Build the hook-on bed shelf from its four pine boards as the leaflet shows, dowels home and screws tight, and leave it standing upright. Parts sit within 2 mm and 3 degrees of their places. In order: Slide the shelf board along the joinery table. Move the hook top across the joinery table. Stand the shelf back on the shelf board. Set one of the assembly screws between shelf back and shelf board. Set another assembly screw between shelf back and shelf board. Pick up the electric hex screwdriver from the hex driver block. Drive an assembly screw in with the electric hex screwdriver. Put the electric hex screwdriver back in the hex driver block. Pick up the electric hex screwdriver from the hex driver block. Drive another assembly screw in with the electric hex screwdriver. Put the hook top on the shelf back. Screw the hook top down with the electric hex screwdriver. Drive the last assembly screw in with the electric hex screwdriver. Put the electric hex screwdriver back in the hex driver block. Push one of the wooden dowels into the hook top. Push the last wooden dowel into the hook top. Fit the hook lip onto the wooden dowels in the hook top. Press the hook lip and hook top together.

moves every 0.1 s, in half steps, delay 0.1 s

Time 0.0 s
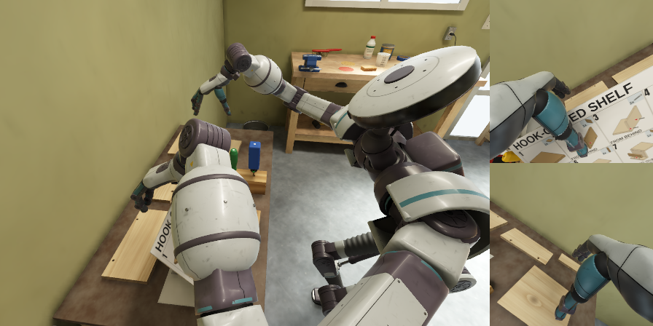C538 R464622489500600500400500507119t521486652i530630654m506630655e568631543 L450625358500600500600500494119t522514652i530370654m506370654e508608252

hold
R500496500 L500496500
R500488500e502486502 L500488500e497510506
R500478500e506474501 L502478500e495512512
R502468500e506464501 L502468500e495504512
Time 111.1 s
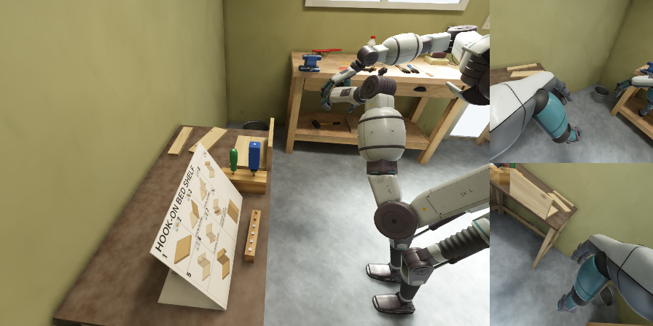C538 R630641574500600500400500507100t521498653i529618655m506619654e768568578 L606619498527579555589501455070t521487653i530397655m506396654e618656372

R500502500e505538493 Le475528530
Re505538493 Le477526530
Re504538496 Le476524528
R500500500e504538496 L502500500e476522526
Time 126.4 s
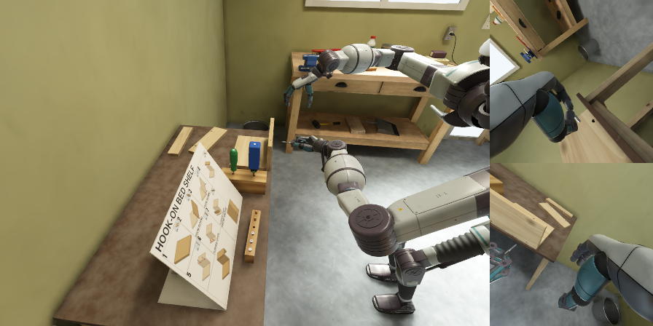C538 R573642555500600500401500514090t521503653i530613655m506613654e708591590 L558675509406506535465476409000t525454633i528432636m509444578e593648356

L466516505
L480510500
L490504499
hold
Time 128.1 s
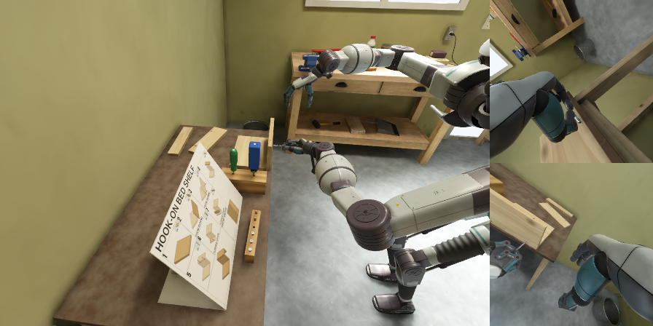C538 R573642555500600500401500514090t521503653i530613655m506613654e708591590 L549680510406511531467476409000t525454633i528432636m509444578e592646358

L494500505
L495498507
L494498505
L494500505
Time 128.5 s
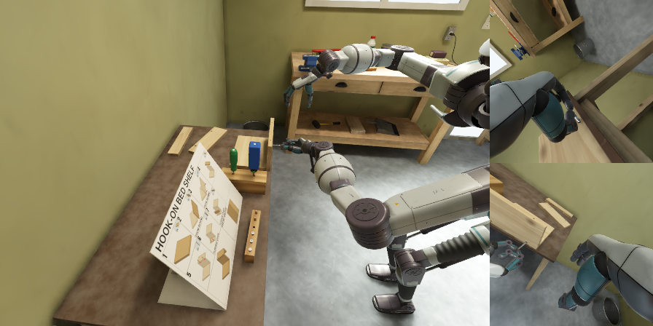C538 R573642555500600500401500514090t521503653i530613655m506613654e708591590 L547679511405511530468476408000t525454633i528432636m509444578e592646360

L494500503
L492500503
L492500501
L492500501
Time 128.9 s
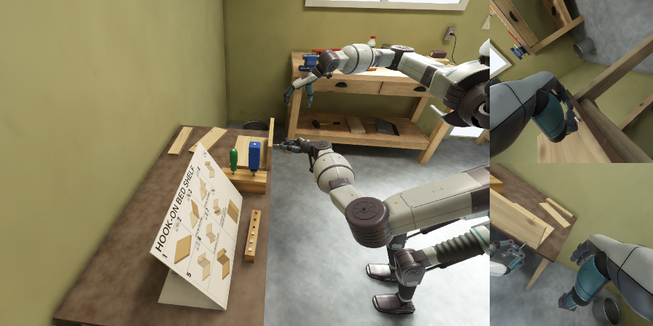C538 R573642555500600500401500514090t521503653i530613655m506613654e708591590 L546680511405511530468476408000t525454633i528432636m509444578e592646360

L494500501t501496499
L496500500
L498500500
hold
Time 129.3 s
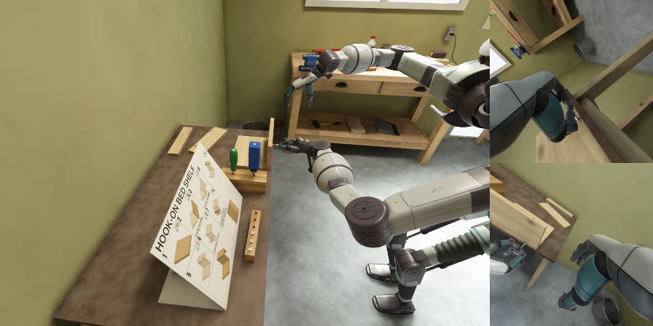C538 R573642555500600500401500514090t521503653i530613655m506613654e708591590 L545680511405511530468476408000t525454633i528432636m509444578e592646361

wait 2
L498500500
hold
L496500500
L492500501
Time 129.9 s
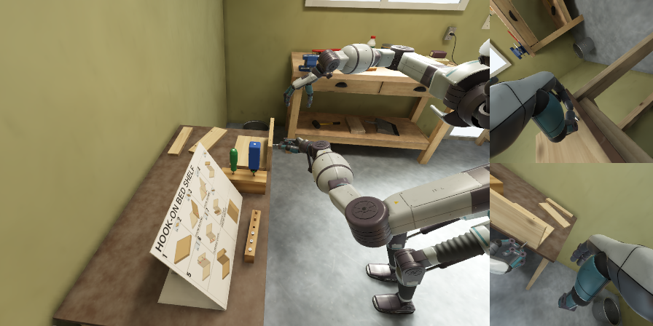C538 R573642555500600500401500514090t521503653i530613655m506613654e708591590 L544680512405511530468476408000t525454633i528432636m509444578e592646361

L490500501
L490500501
L492500501
L492500501
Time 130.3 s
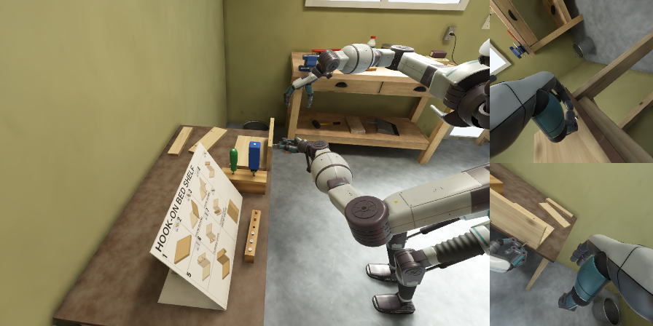C538 R573642555500600500401500514090t521503653i530613655m506613654e708591590 L542679512405511530468476408000t525454633i528432636m509444578e592645361

hold
L496500500
hold
L498502502
hold
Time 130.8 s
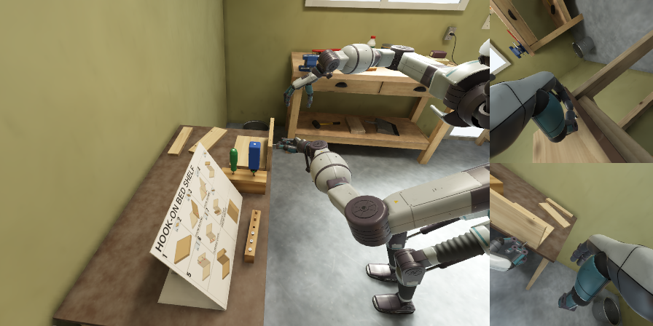C538 R573642555500600500401500514090t521503653i530613655m506613654e708591590 L542679512405511530468476408000t525454633i528432636m509444578e592645361

hold
Lt501497499i501506496
Lt500499500i500502499
Lt500501500i500499500
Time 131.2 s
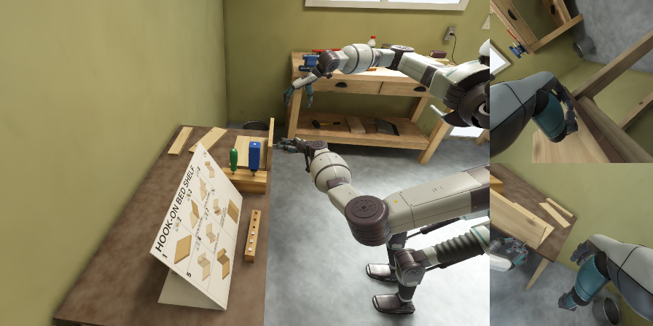C538 R573642555500600500401500514090t521503653i530613655m506613654e708591590 L542680512405511530468476408000t525454633i528432636m509444578e592645361

hold
Lt500502500i500498500
hold
Lt500504500i500497500
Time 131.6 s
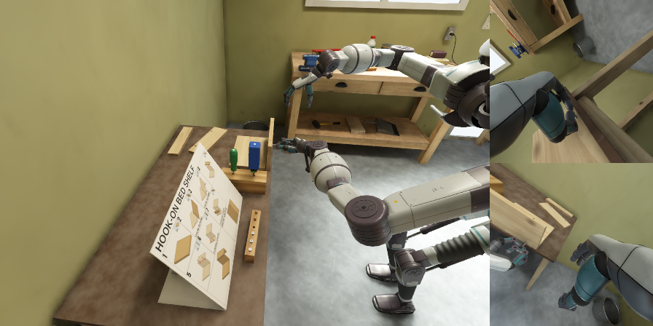C538 R573642555500600500401500514090t521503653i530613655m506613654e708591590 L541680512405511530468476408000t525456633i528431636m509444578e592645361

Lt500507500i499492500m500501506
Lt499507500i498491499m500500507
Lm500500507
Lt499501501i499497500m500500507
